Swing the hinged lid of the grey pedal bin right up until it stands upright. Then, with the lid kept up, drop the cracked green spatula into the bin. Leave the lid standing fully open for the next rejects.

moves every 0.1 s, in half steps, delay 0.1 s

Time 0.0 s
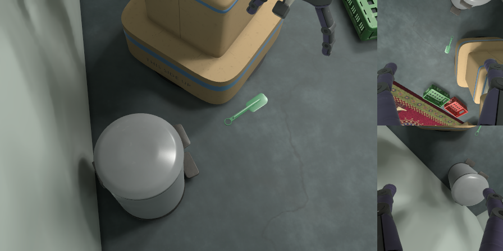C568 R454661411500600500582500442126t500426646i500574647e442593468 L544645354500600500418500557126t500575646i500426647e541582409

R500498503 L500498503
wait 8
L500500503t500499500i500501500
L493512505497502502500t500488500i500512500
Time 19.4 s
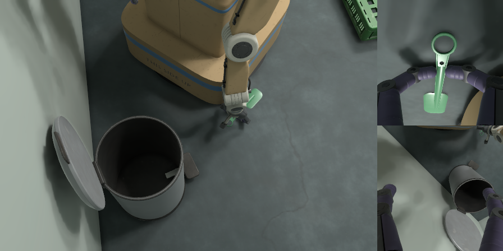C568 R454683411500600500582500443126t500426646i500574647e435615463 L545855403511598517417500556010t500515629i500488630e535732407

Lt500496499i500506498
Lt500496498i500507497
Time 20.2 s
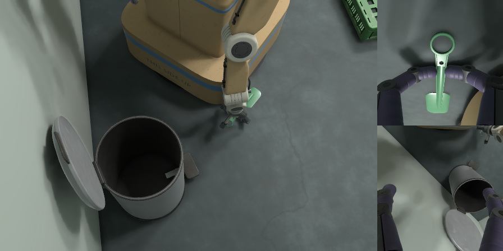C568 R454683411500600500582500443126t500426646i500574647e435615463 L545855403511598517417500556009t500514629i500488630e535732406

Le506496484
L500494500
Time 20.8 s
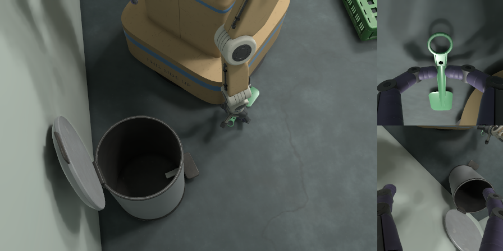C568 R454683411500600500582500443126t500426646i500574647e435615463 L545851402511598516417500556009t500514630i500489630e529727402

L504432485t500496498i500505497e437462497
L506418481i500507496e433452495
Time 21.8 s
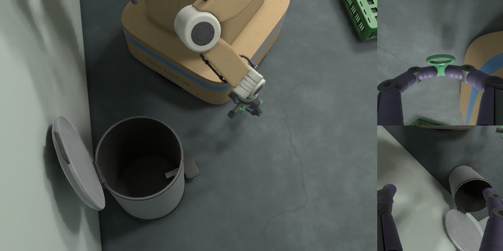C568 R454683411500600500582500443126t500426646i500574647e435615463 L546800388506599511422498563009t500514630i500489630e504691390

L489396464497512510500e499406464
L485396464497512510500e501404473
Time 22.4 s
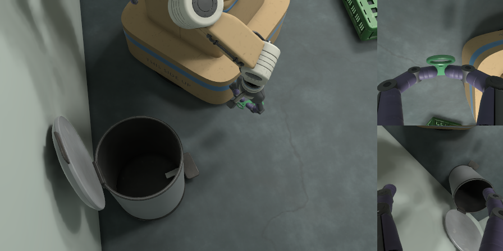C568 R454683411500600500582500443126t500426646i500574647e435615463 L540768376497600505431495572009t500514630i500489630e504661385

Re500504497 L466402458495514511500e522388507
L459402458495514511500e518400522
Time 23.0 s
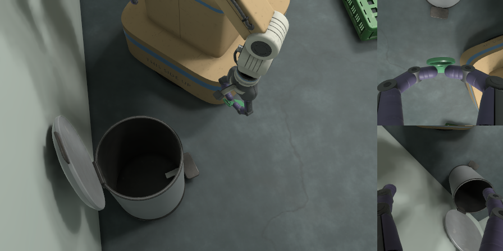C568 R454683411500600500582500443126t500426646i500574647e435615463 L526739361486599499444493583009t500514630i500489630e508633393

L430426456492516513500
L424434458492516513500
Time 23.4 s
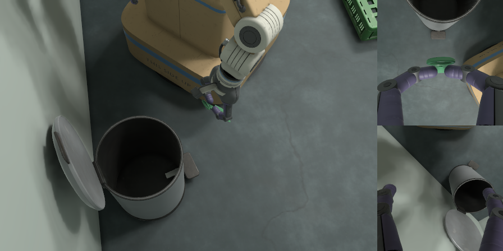C568 R454683411500600500582500443126t500426646i500574647e435615463 L510725352476597496456493589008t500514630i500489630e510627398

L408464459490518517500e508500490
L405476462488520518500e503510483
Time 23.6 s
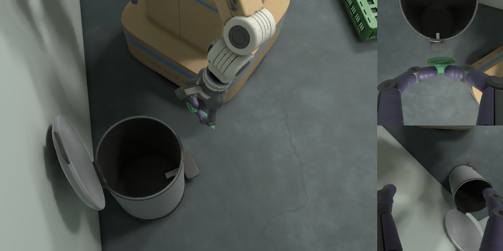C568 R454683411500600500582500443126t500426646i500574647e435615463 L500721347471596494462494592008t500514630i500489630e510626397

L399490463488522518500
L398504466488520518500
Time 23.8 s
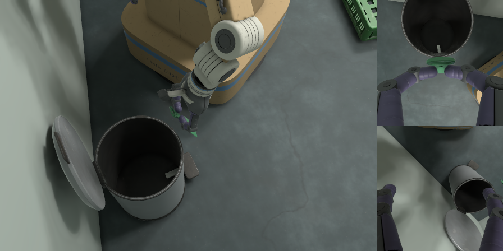C568 R454683411500600500582500443126t500426646i500574647e435615463 L489720343465593493470496595008t500514630i500489630e510628396

L401522469489520520500
L402534471490518517500
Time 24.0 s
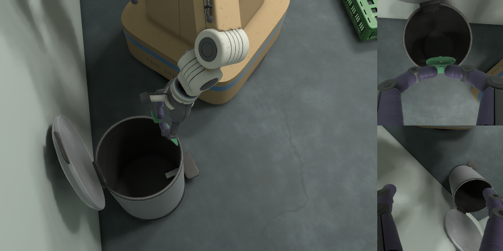C568 R454683411500600500582500443126t500426646i500574647e435615463 L478722339459591493478497597008t500514630i500489630e509632392

L408550476494510512500
L414562482
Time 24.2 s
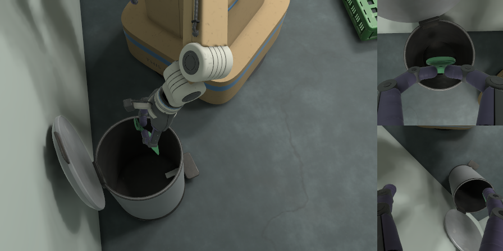C568 R454683411500600500582500443126t500426646i500574647e435615463 L467727336455589493483499598008t500514630i500489630e508639389

L429574486498500504500
L444584490e486598476
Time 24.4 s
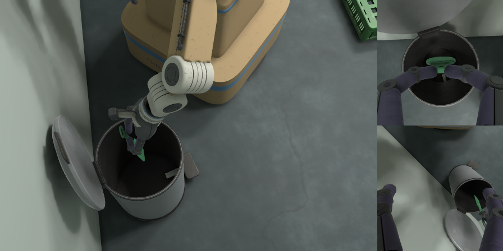C568 R454683411500600500582500443126t500426646i500574647e435615463 L459734334454589493483499599008t500514630i500489630e507647386

L465588495e485602486
L483586500e493592490
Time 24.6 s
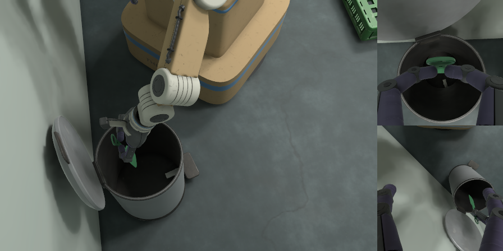C568 R454683411500600500582500443126t500426646i500574647e435615463 L455744333454589493483499599008t500514630i500489630e505657384

L496582501e502582489
L501578502e508576490
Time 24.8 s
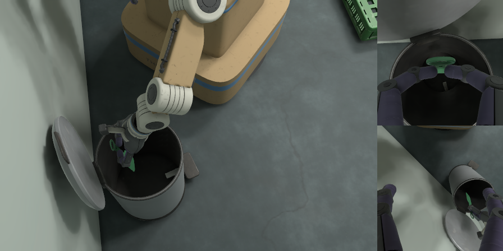C568 R454683411500600500582500443126t500426646i500574647e435615463 L454753333454589493483499599008t500514630i500489630e505665383

L501572502e513572491
L502568503e518574490
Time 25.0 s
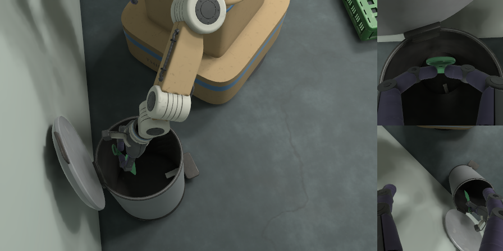C568 R454683411500600500582500443126t500426646i500574647e435615463 L454761333454588493483499599008t500514630i500489630e506673382

L504564502e525574490
L502564503t500492495i500511494e537574486
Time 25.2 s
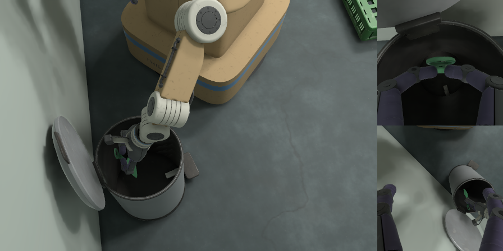C568 R454683411500600500582500443126t500426646i500574647e435615463 L454769333454588493483499599008t500514630i500489630e508680381

L501560504i500512494
L501556504i500511494
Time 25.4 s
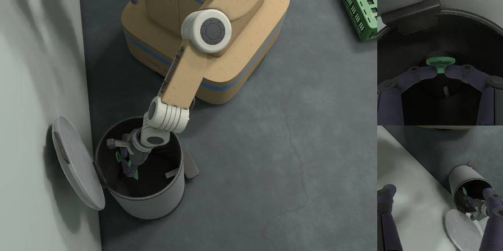C568 R454683411500600500582500443126t500426646i500574647e435615463 L454776333454589493483499599008t500514630i500489631e513687379

L504542502i500512494
Re502504496 L507524500i500512493e532544500
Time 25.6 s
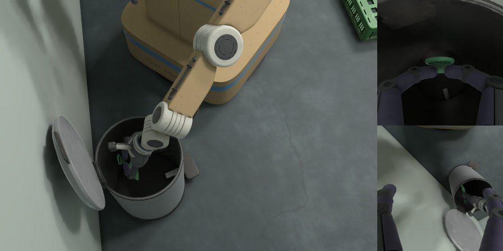C568 R454683411500600500582500443126t500426646i500574647e436616463 L454781333454589493483499598008t500514630i500489631e519695377

L505510504497500500500i500511494e516522506
Lt500494496i500509495
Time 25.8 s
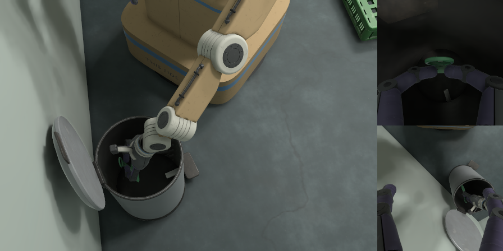C568 R454682411500600500582500443126t500426646i500574647e436615463 L454782333454588492483500598008t500514630i500489631e521697377

Li500508496
Lt500496497i500506497
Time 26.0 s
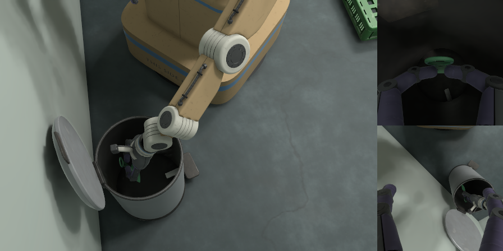C568 R454683411500600500582500443126t500426646i500574647e435615463 L454783333454589492483500598008t500514630i500489631e521698378

hold
Lt500496498
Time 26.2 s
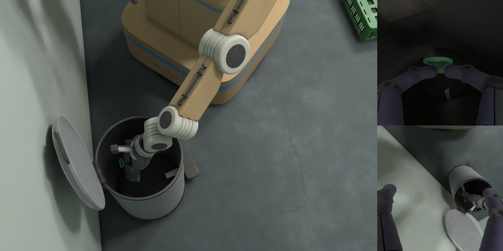C568 R454683411500600500582500443126t500426646i500574647e435615463 L454783333454589492483500598008t500514630i500489631e521698378

Lt500498499i500503498
Lt500500501i500501500
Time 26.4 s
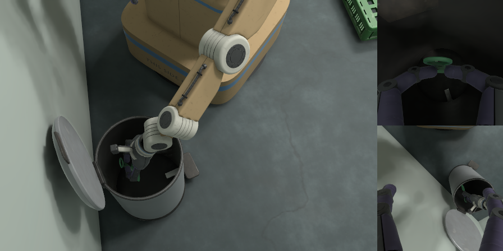C568 R454683411500600500582500443126t500426646i500574647e435615463 L454783333454589492483500598009t500514630i500489631e521698378

Lt500502500i500498500
Lt500505500i500495500
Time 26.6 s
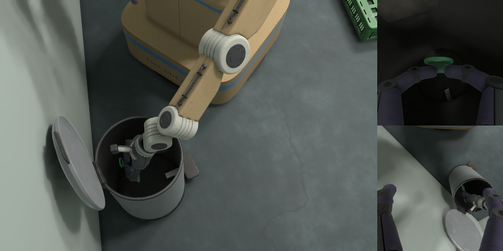C568 R454683411500600500582500443126t500426646i500574647e435615463 L454783333454589492483500598009t500514630i500489631e521698378

Lt500511501i500488500
Lt500514500i500483500
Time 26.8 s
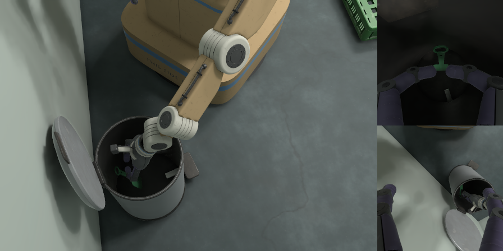C568 R454683411500600500582500443126t500426646i500574647e435615463 L454783333454589492483500598019t500519630i500484631e521698378

Li500487499
hold
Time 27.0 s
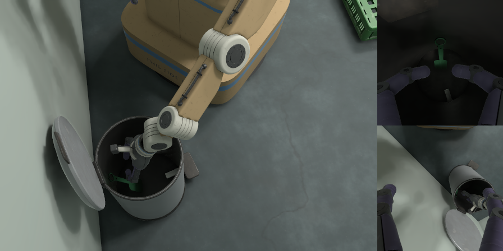C568 R454683411500600500582500443126t500426646i500574647e435615463 L454783333454589492483500598038t500528630i500474631e521698378

hold
Li500499500
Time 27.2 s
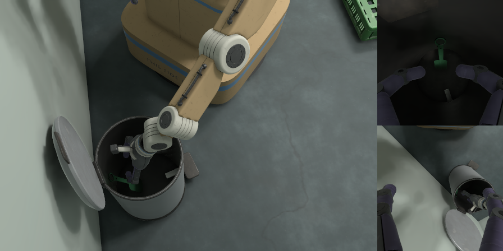C568 R454683411500600500582500443126t500426646i500574647e435615463 L454783333454589492483500598042t500530630i500471630e521698378

hold
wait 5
L503494508
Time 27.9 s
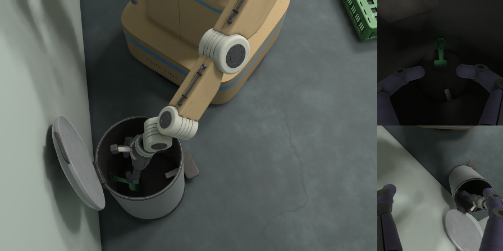C568 R454683411500600500582500443126t500426646i500574647e435615463 L454783333454589492483500598042t500530630i500471631e521698378

hold
hold
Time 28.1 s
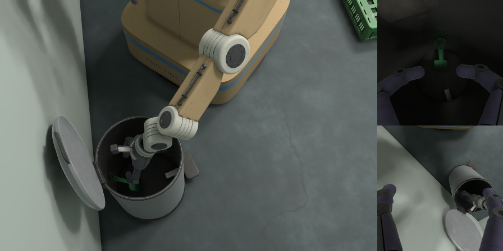C568 R454683411500600500582500443126t500426646i500574647e435615463 L454783333454589492483500598042t500530630i500471631e521698378

hold
L506478501501500502500t500505504i500489511e484474499
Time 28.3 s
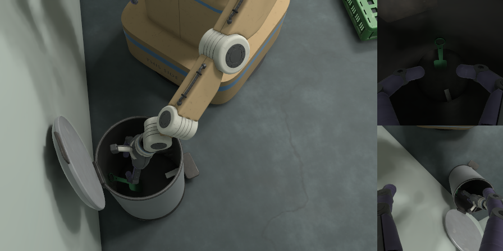C568 R454683411500600500582500443126t500426646i500574647e435615463 L454783333454589492483500598042t500530630i500471631e521698378

L512462499t500509510i500491511e468452500
L522442497t500509511i500491509e447434515
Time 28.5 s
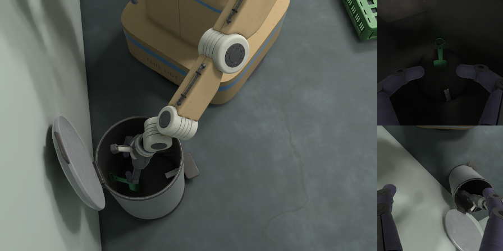C568 R454683411500600500582500443126t500426646i500574647e435615463 L454781332453588492483500598051t500533633i500465637e517692378

L530426494
L539412490t500505503i500498501
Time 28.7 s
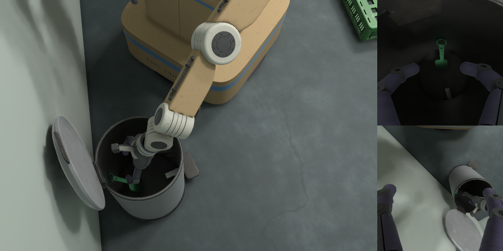C568 R454683411500600500582500443126t500426646i500574647e435615463 L457775331453588492483500599062t500539641i500461642e510684381

L549412493t500502501i500499501
L556410493e488434504
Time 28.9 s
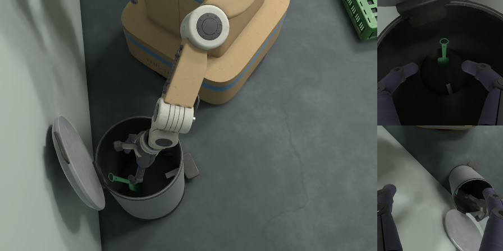C568 R454683411500600500582500443126t500426646i500574647e435615463 L461766330453588492482500598065t500541643i500460642e506676383

L561414494e501436494
L567420495e511442488
